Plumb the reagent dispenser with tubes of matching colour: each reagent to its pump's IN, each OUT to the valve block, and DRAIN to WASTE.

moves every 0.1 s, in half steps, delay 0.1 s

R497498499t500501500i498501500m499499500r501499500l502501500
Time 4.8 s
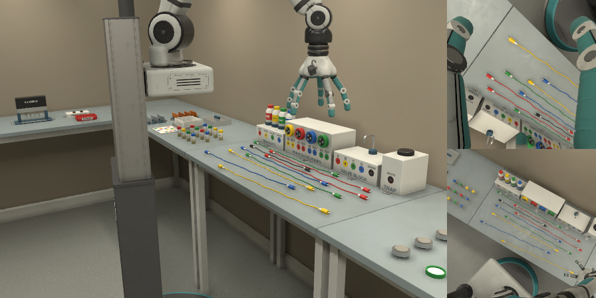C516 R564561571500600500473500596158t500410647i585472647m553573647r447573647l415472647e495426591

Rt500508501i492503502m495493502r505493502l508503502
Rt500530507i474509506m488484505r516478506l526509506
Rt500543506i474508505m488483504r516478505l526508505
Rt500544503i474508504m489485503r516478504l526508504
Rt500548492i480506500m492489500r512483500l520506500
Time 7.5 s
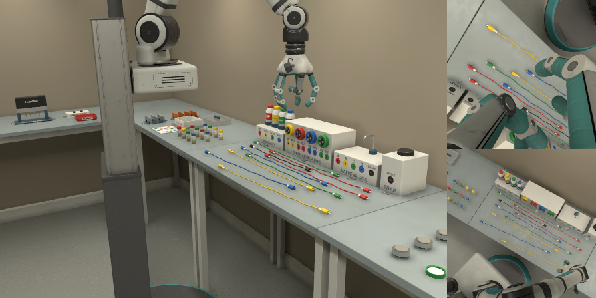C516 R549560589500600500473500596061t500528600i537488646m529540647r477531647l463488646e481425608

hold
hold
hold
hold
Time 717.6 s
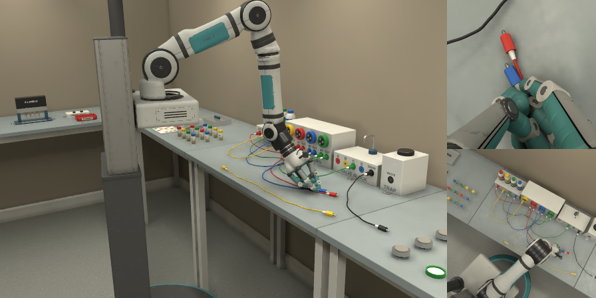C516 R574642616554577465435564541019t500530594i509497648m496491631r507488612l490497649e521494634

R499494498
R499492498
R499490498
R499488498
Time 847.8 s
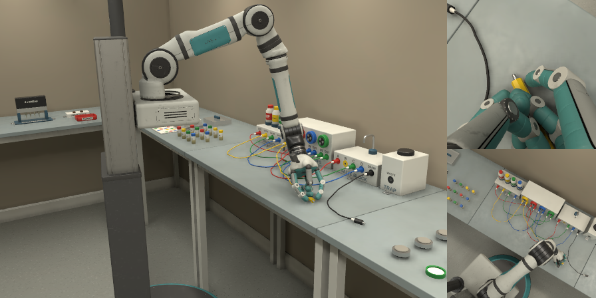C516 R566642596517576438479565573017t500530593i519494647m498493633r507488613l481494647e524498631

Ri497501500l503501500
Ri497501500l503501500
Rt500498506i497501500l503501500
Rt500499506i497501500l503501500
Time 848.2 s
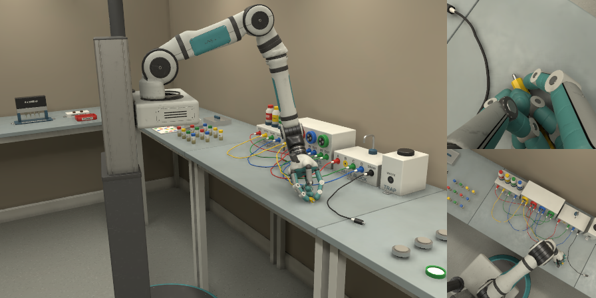C516 R566642596517576438479565573017t500529593i516495647m498493633r507488613l484495647e524498631

Rt500499507i497501500l503501500
Ri497501500l503501500
Ri497501500l503501500
Ri497501500l503501500
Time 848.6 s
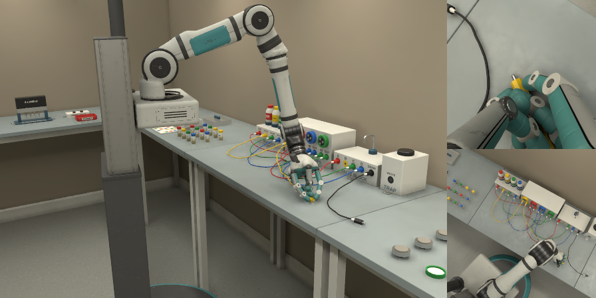C516 R566642597517576438479565573017t500530594i514495648m498493633r507488613l487496648e524498631

Rt500498505l503501500
Rt500497504i497501500r503498494
R499498498
R499494498t500498505l503501500
R499492498i496501499
R499488498
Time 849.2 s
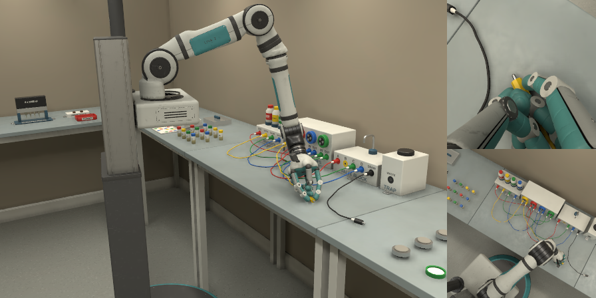C516 R566641597517576438479565573017t500529593i514496649m498493633r507488613l487496650e523497631

R499484498
R499480498
R499486498
hold
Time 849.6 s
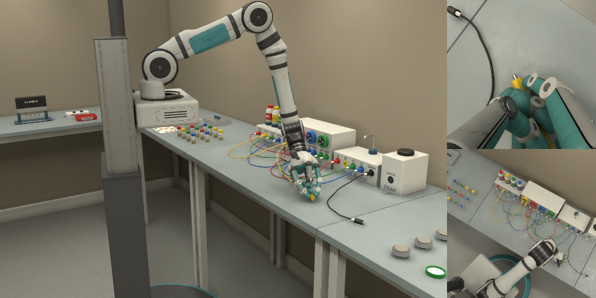C516 R566638597517576438479565573017t500529594i513496649m498493633r507488613l486496650e522494631

hold
R497498499
R499498498
R504498500500496500500
R512500500500490500500
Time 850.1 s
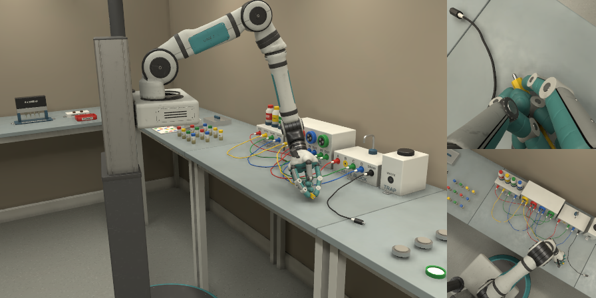C516 R567638597518576438478565573017t500530593i513496649m498493633r507488613l486496650e522494631

R520500502502482499500
R528500504502476499500
R535498505500472500500
R537500504500468500500
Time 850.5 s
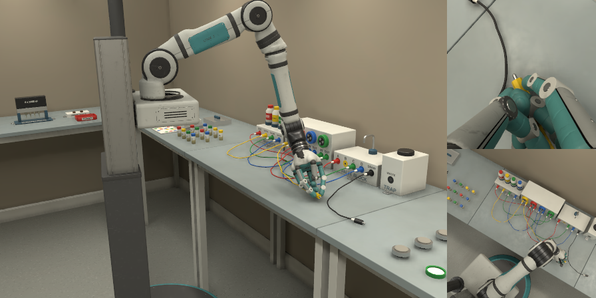C516 R573638598528576442467564569017t500529594i513496649m498493633r507488612l486496650e522494630

R537500504500468500500
R534500503500470500500
R532498502501474497500
R526498501501480497500
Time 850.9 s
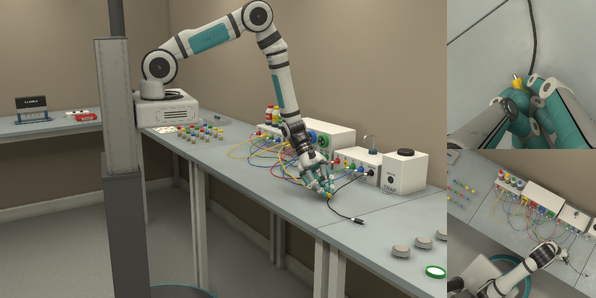C516 R581639599540576449453565560017t500530593i513496649m498493633r507489613l486496650e523494627

R519498500500486500500
R513498502500490500500
hold
hold
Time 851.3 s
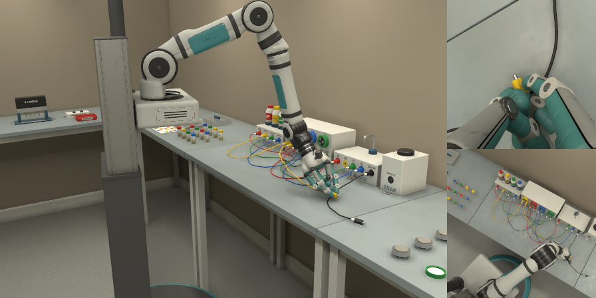C516 R584639599543576452448565556017t500529594i513496649m498493633r507488613l486496650e523495626

hold
R497502499
R497506499
R498508501
R498506501
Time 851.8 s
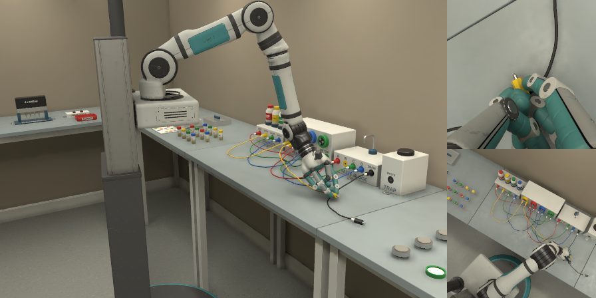C516 R584640599543576452448565556017t500529593i513496649m498493633r507489613l486496650e524496626

hold
R497500499
hold
hold
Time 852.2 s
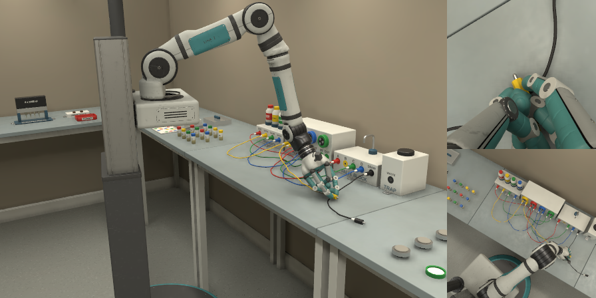C516 R584640599544576452448565556017t500529594i513496649m498493633r507488613l486496650e524496626

hold
hold
Rt500499506i503498501r503498494l497498501
hold
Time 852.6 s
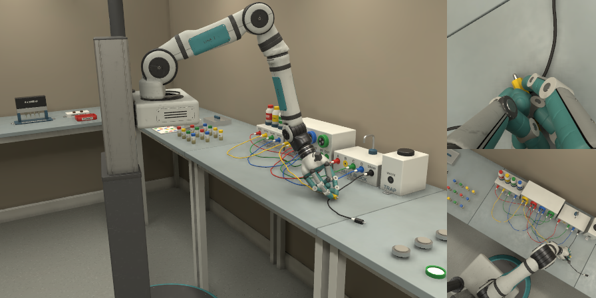C516 R584640599544576452448565556017t500529594i513496649m498493633r507488613l486496650e524496626

Rt500498504i503497500l497497500
Ri503498500l497498500
Ri503499500l497499500
Rt500498505i504500500l496500500
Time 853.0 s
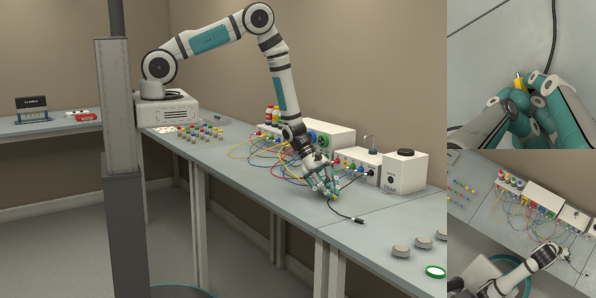C516 R584640599543576452448565556017t500529593i516494650m498494633r507489613l483494650e524496626

Ri504500500l496500500
Rt500499506i503499500
Ri502499500l497499500
Rt500499506i500500499l499499499
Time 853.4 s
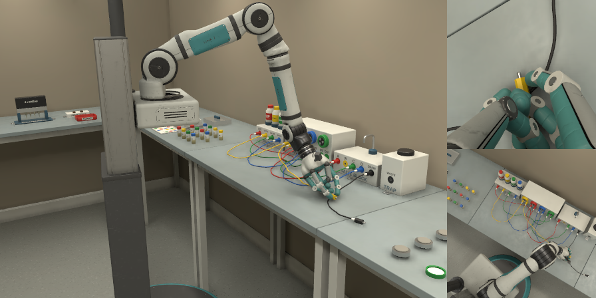C516 R584640599544576452448565556017t500530594i520493650m498493633r507488613l479494650e524496626

Rl500500499
Rl501500499
Rt500498504i499501498l502501498
R497498502500504500500t500497504i498501498l502501498
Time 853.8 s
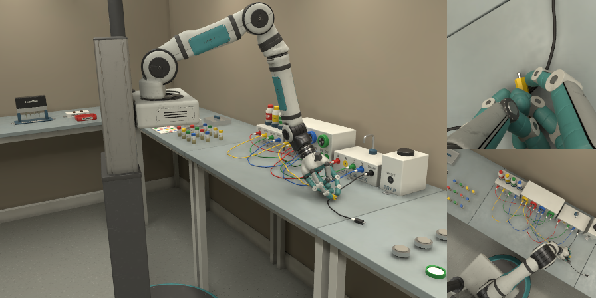C516 R584640599543576452448565556017t500530594i520494648m498494633r507489613l480493649e524496626

R496500505500512500500l502501498
R494500510500520500500t500498505l502501499
R494500513500524500500
R494500513500524500500t500499506
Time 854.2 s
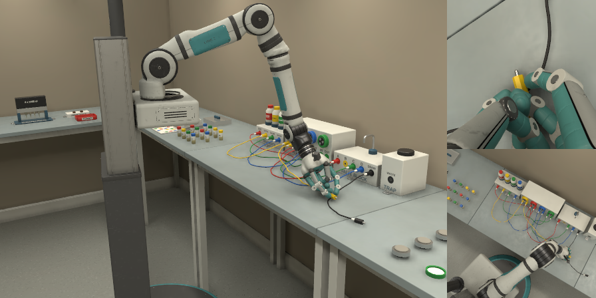C516 R583641601537576447456565562017t500529594i518494647m498494633r507488613l482494647e524498630

R493500511500522500500t500499506
R495502508500516500500
R498504504500510500500r503497493
R497504499
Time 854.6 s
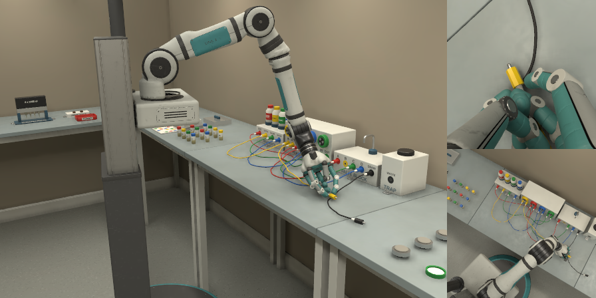C516 R582641603530576443464565567017t500530594i518494647m498494633r507489613l483495647e524500633

Rt500498504r503497493
Rt500497504
hold
Rt500498505i496501500l504501500
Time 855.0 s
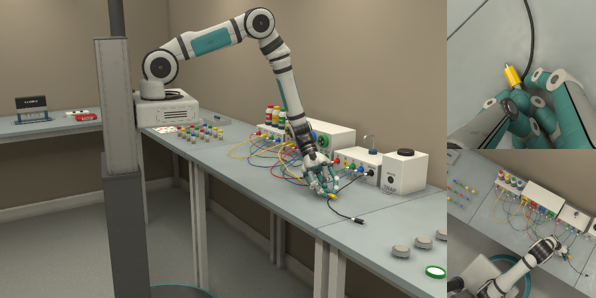C516 R582642603530576443464565567017t500529593i518494647m498494633r507488613l483495647e524500633

hold
Rt500499506
Rt500499506i496501500l504501500
Ri496501500
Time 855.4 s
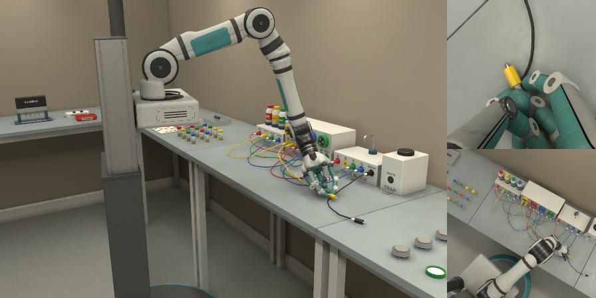C516 R582642603530576443464565567017t500530595i514496647m498493633r507488613l486496647e524500633

Rl504501500
Ri496501500
Rt500498504l504501499
Rt500497504i496501499l505502499
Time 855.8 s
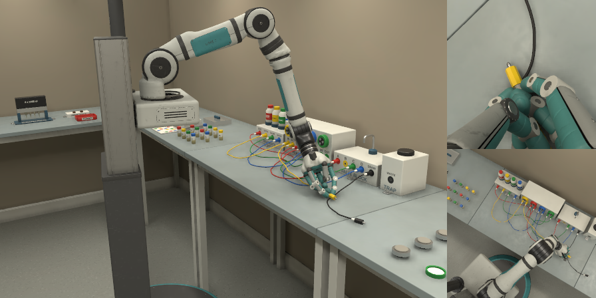C516 R582642603530576443464565567017t500530594i510497648m498494633r507489613l488496648e524500633

Ri497501499
Ri496501499l505502498
Ri495502498l507503496
Rt500499506i494502498l508503496
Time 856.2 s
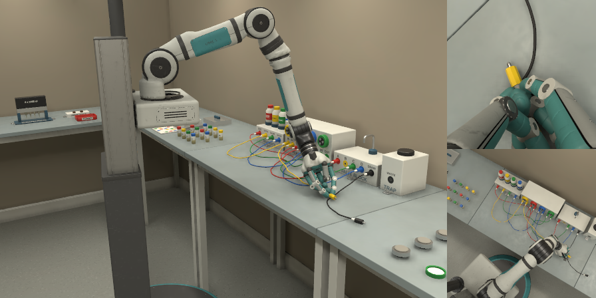C516 R582642603530576443464565567017t500529593i509498647m499493633r507488613l489496648e524500633

Ri494502496
Rt500499506i494501496
Ri495500497
hold
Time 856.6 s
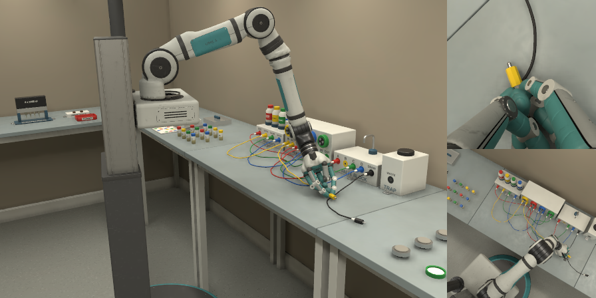C516 R582642603530576443464565567017t500530594i508498647m498493633r507488613l489496649e524500633

R499498498
R499496498
R499494498
R497490499
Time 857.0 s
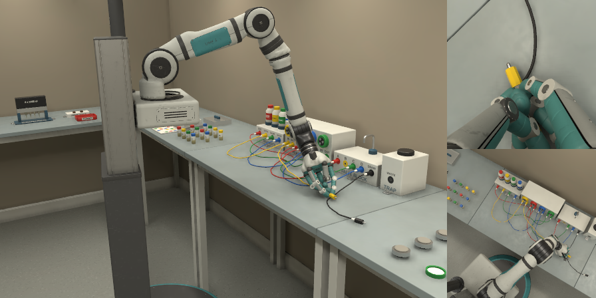C516 R582641603530576443464565567017t500530594i509498647m498493633r507489613l490498648e524499633

R497486499
R499480498
R499476498
R499482498
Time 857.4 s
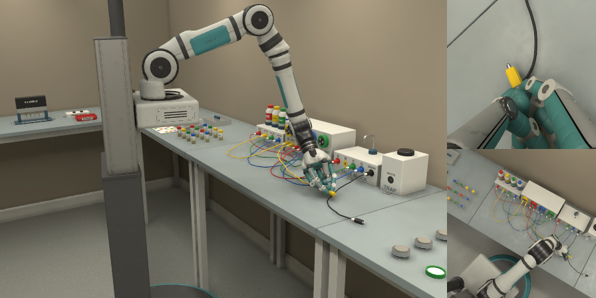C516 R582637603530576443464565567017t500530595i509498647m498493633r507488613l490498648e523496632

hold
hold
R500490500504498502500
R501482502507492508500
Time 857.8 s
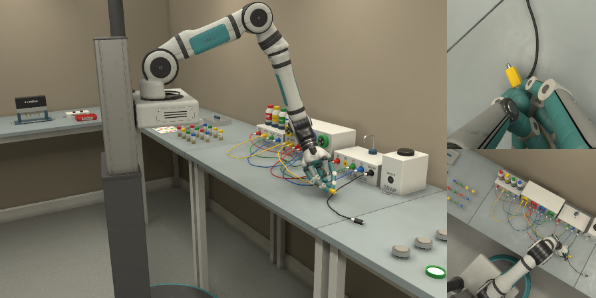C516 R582636603530577444463564568017t500530594i509498647m498493633r507489613l490498648e522495632

R501476506510486513500
R499480514513480518500
R503482524513474518500
R505486527515470517500
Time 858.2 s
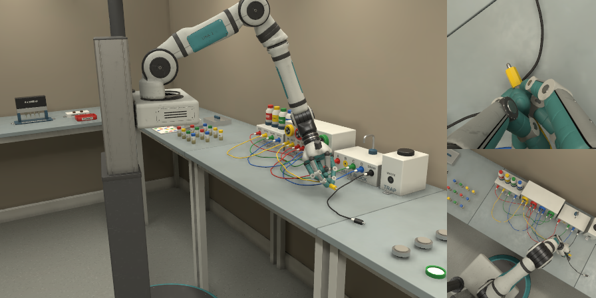C516 R583632607528584454447553566017t500530595i509498647m498493633r507488613l490498648e519488629

R505490532514468515500
R504492535514468512500
R504494537513468511500
R504494535514466508500
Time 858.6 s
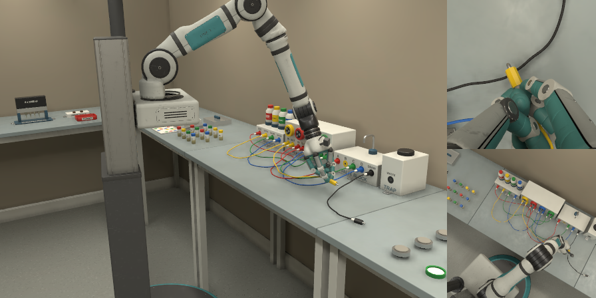C516 R584631615528591470428541556017t500530594i509498647m498493633r507489613l490498648e517485628

R504496535512464505500
R504496535511464503500
R505496536510464501500
R504496535511464498500
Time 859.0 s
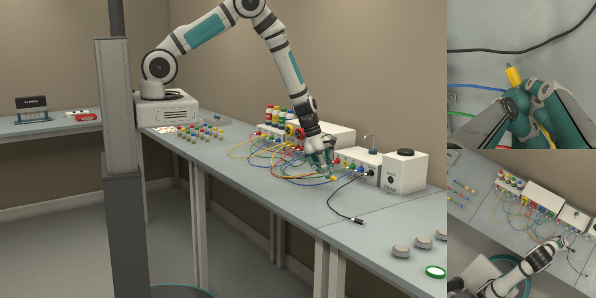C516 R586631623532594485414535538017t500530595i509498647m498493633r507488613l490498648e516483627

R503496536510464497500
R503496536509464495500
R505496536508464493500
R504498535508464493500
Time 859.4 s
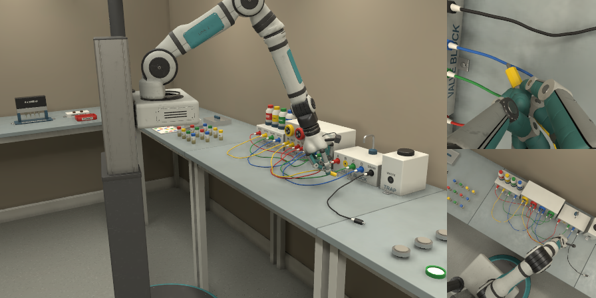C516 R587630632537593500408537516017t500530594i509498647m498493633r507489613l490498648e516482627

R503498536507464491500
R503498536506464490500
R505498536506466487500
R507500535505466485500
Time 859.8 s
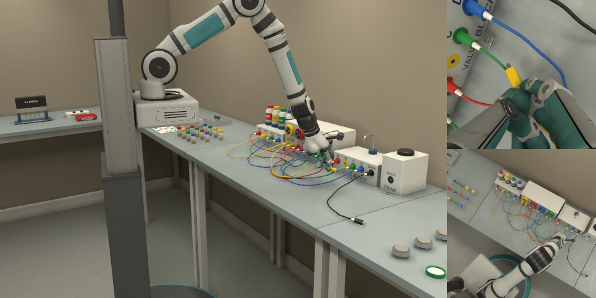C516 R589630641542589516411544491017t500530595i509498647m498493633r507488613l490498648e516483626

R511502533504466484500
R516502530503466482500
R522504524502470480500
R526506520499472479500
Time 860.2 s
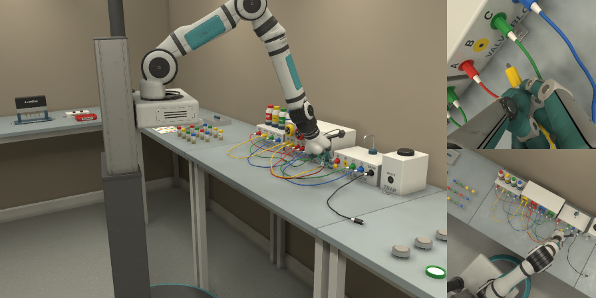C516 R593630647548584526420554474017t500530594i509498647m498493633r507489613l490498648e518486626

R525506515499476479500
R521508511499482482500
R516504507498488485500
R509502507498492489500
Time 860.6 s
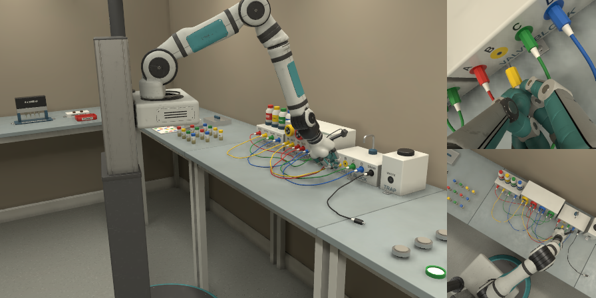C516 R598632650554578532432563462017t500530595i509498647m498493633r507489613l490498648e521491626

R504500502
hold
hold
hold
R501498502500498500500
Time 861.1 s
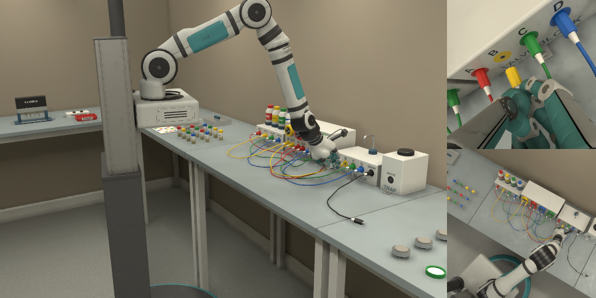C516 R599632650555577533434564461017t500530594i509498647m498493633r507489613l490498648e522492626

R505498504
R507496508500498500500
R506496506
hold
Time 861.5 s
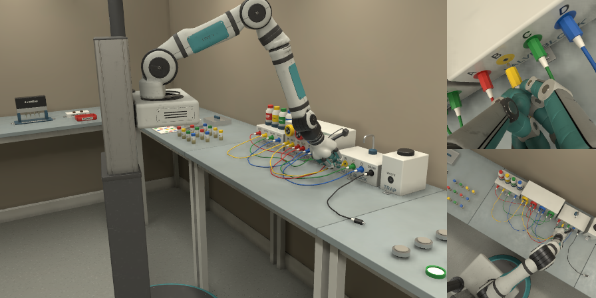C516 R600632652555577533435564460017t500530595i509498647m498493633r507489613l490498648e522492627

R500498500
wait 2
R500498500
R503500501
hold
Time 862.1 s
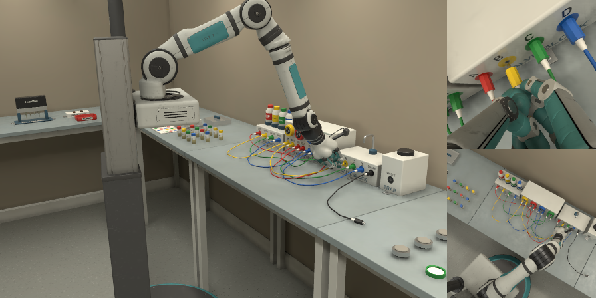C516 R601632652555577533435564460017t500530594i509498647m498493633r507489613l490498648e522492627

R503498501
R503496501501500497500
R503498501503500493500
R504498502507500489500
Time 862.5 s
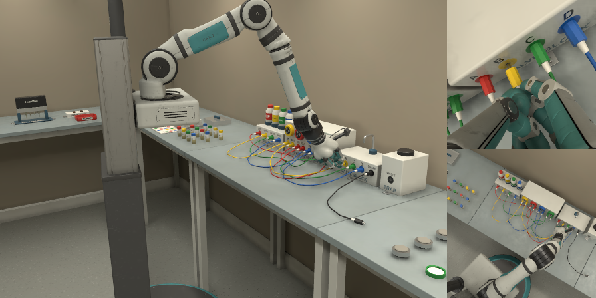C516 R601632652556575534436566460017t500530595i509499647m498493633r507489613l490499648e522493627

R504498502508500486500
hold
R503498501502500496500l503495499
hold
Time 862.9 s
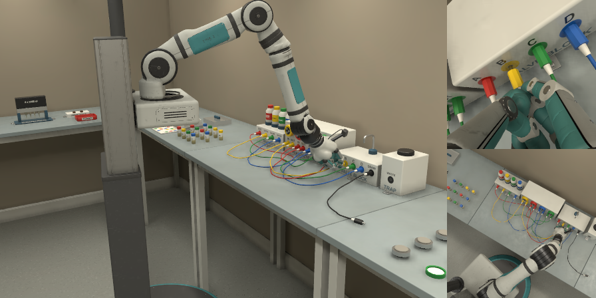C516 R602632653561571536440571463017t500530595i509501647m498493633r507488613l490500648e523494626

Rt500498504i495498498
R504498502501498497500
R505498504504498491500i496498499l505496498
R508498505510500485500
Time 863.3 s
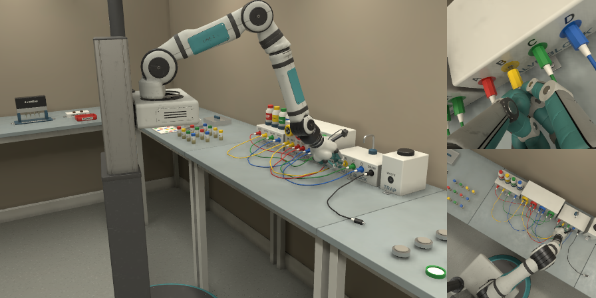C516 R602632653561570537441572463017t500530594i508501646m498494633r507489613l489500648e523495626

R509498504512500481500
R510496506511500479500
Rt500499506
R509494504503500493500
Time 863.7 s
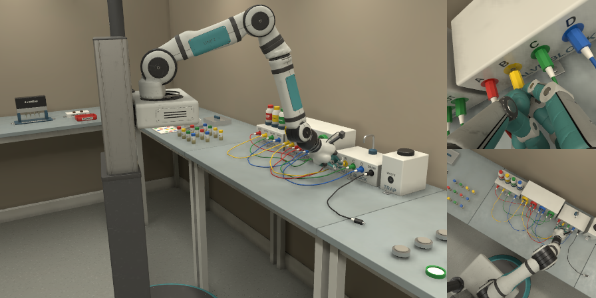C516 R603632653569559542450580468017t500529594i509504646m498494633r507488613l490501647e525499625

Rl504494499
R509496504
Rt500498504i498496500
Rt500497503l502496500
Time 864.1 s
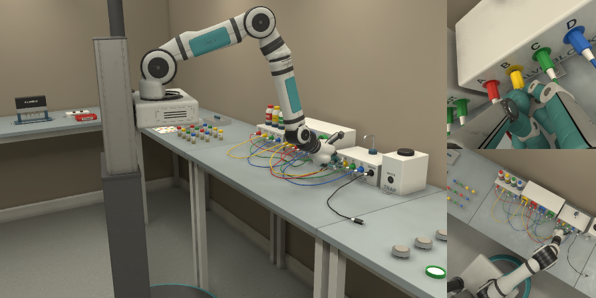C516 R603632653569559542451581468017t500530595i509504646m498494633r507489613l490501647e525499625

hold
R509496504502500496500t500498506r506494482
R510496506507500489500
R513496506510500482500
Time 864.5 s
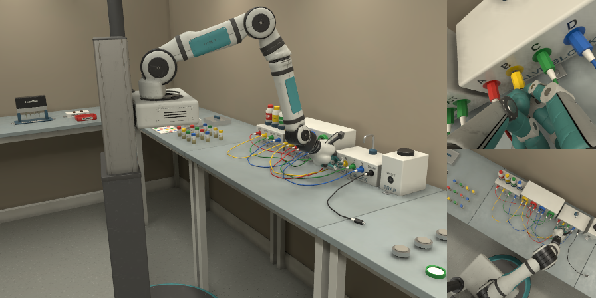C516 R603632654571556543453583470017t500529594i509505646m498494633r507488612l490503646e526501624

R517496509511500479500i499494501r505495483l502494501
R517496509509500480500r505495483l502493501
R517494509506500487500i498493501r505495483l502493501
hold
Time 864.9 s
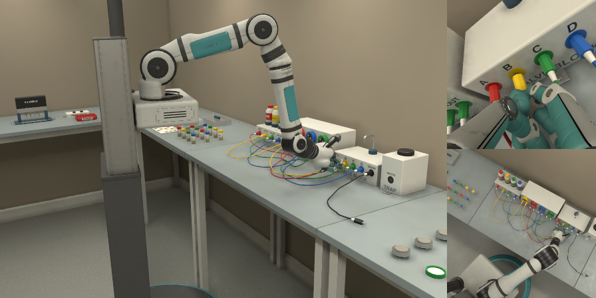C516 R603632654576546546462589475017t500530593i509508645m498494633r507488611l490505646e527506624

hold
R520490509506500490500
R521488511508500486500
R521490511505500488500
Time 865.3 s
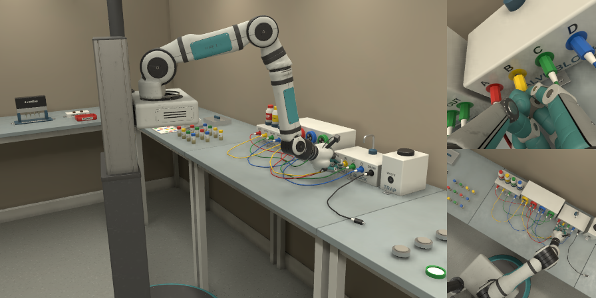C516 R604632654578542547465591477017t500530593i509509645m497494633r507488611l490507645e528507623

hold
hold
R524488513
R525486515
